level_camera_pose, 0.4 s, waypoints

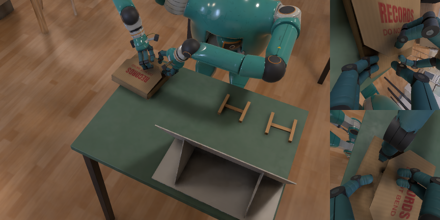R -62 1029 1089, 35 90 -27, -17 -23 -96, 47, tips 0 -33 130, 12 32 130, -12 30 130. L -9 1018 1072, -44 79 43, -55 -62 56, 26, tips 0 22 145, 12 -22 147, -12 -21 147. Base. Camera 1075, 0 78 63, 100 0 0
R485757522535590473483477404047t500500500i500500500m500500500 L498755518456579543445438556026t500500500i500500500m500500500 B500500500

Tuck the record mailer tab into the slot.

R483759520536590476483481403047i500500501m500501501 L498758518456579543445439556043i500487502m500483503
